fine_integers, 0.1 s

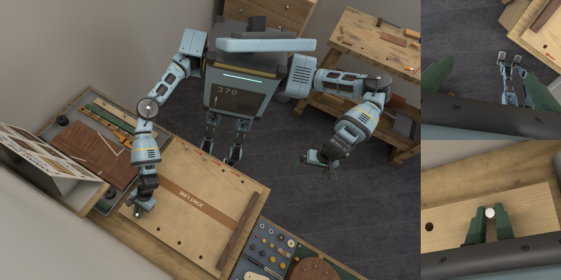R 694 -343 52, 53 -19 -82, -35 -94 0, 15. L 415 351 321, 0 0 -100, 0 -100 0, 110. Base. Camera 891 -71 1267, -48 -1 -88, -18 98 9
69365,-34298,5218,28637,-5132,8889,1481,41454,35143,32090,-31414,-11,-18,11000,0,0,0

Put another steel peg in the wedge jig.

69375,-34292,5220,28602,-5090,8793,3581,41476,35147,32071,-31414,-16,-12,11000,-8,7,0
